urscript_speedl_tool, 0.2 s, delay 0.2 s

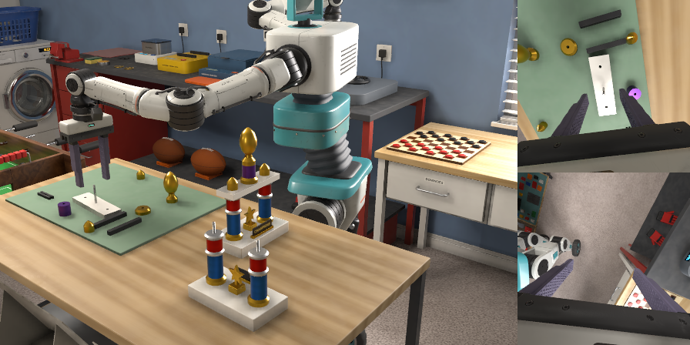R 275 413 2231, 0 100 0, 40 0 92, 128. L -450 552 1429, -1 100 0, -71 0 -70, 66. Base. Camera 1506, 0 35 94, 100 1 0

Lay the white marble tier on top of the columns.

speedl(in_tool([0.000, 0.000, 0.000, 0.00, 0.00, 0.00]), a=5) # right
rq_move(0) # right
speedl(in_tool([0.002, -0.001, 0.132, 0.00, 0.00, 0.00]), a=5) # left
rq_move(123) # left
set_base([0.000, 0.000, 0.00])
